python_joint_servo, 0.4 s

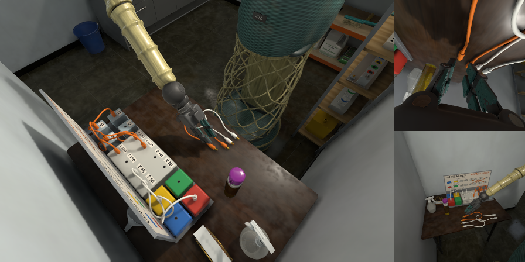R joints 102 27 47 111 137 12 -58, 633 90 71, -3 70 -71, -100 -4 0, 27. Torso joints 661. Base. Camera 951 336 801, -36 -35 -86, -65 76 -4
arm.servo_j([1.784, 0.475, 0.825, 1.930, 2.398, 0.203, -1.014])
arm.gripper.move(0.027)
torso.move(0.661)
base.move(0.000, 0.000, 0.000)

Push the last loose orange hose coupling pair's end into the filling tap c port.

arm.servo_j([1.747, 0.440, 0.836, 1.893, 2.393, 0.197, -1.016])
torso.move(0.659)
base.move(0.000, 0.000, 0.001)
